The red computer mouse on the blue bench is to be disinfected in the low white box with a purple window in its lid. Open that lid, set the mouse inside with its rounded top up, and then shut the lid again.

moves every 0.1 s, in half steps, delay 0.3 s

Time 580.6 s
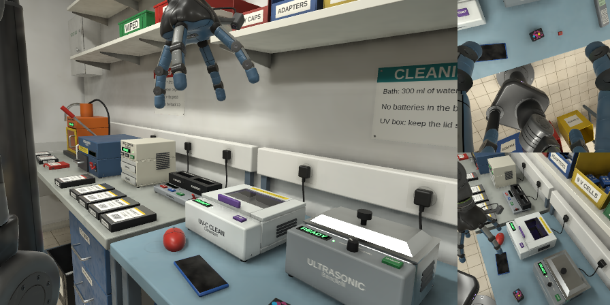C510 R488495377522596485469493405150t500414647i586500647m500586647r414500647e432477317

hold
Ri503500499r497500499
Ri511500495r489500495
Ri517500491r483500491
Ri520500489r480500489
Ri514500491r486500491
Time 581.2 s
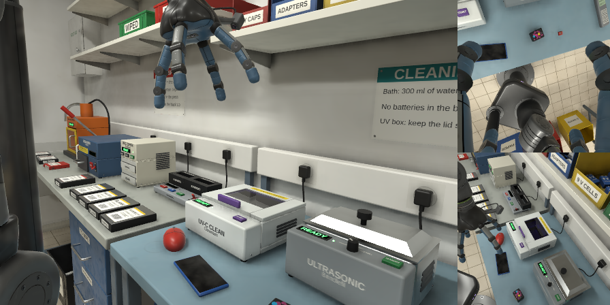C510 R488495377522596485469493405150t500414647i589500646m500586647r411500646e432477317

Ri513500490r487500490
Ri505500495r495500495
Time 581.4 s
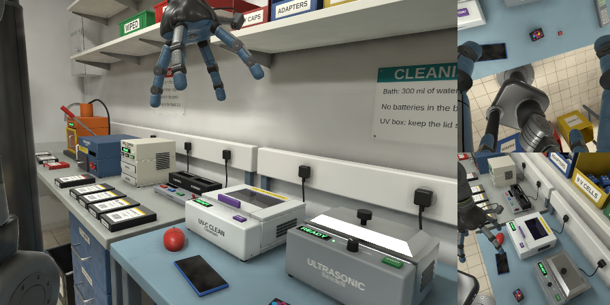C510 R488495377522596485469493405150t500414647i601500639m500586647r399500639e432477317

Ri509500492r491500492
Rt500501500i507500494r493500494
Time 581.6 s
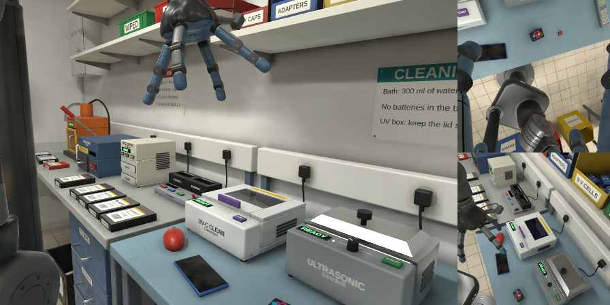C510 R488495377522596485469493405150t500414647i607500636m500586647r393500636e432477317

R501508508500496498500t500506500m500494500
R501522522503488494500t500511500m500489500
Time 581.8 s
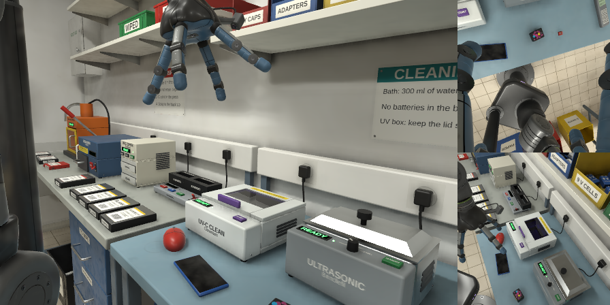C510 R488495377522596485469493405150t500414647i608500634m500586647r392500634e432477317

R502540543503480490500t500512500m500489500
R502554559504472486500t500510500m500490500
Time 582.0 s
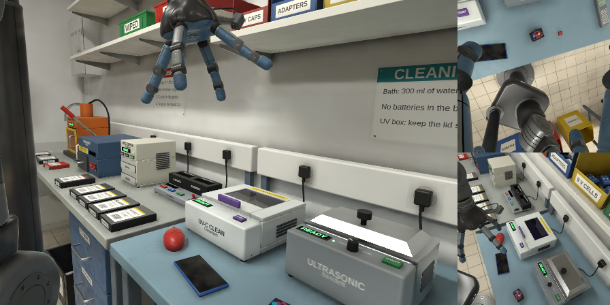C510 R488495377522596485469493405150t500416647i612500632m500585647r388500632e432477317

R504566569504466484500t500507500m500489500
R504570573506462483500t500505500m500489500
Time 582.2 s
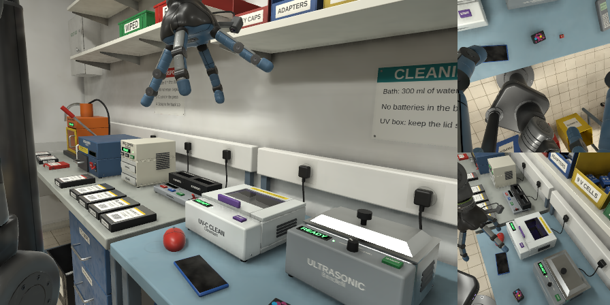C510 R488498380525596488474494404135t500424647i613500631m500576647r387500631e431478316

R504572575508462483500t500505500m500490500
R504572575508462483500t500506500m500496500
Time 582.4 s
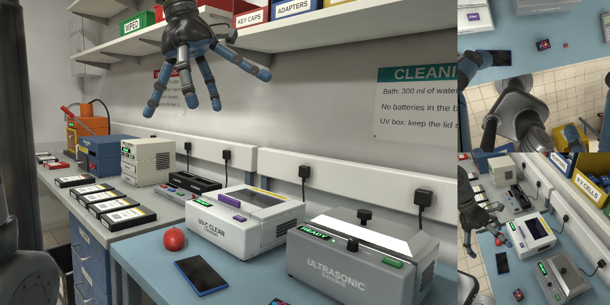C510 R489504386531595491483496402125t500430647i613500631m500571647r387500631e431478315

R506572576506462483500m500501500
R506572576506462483500t500506500i500500499m500486499r500500499
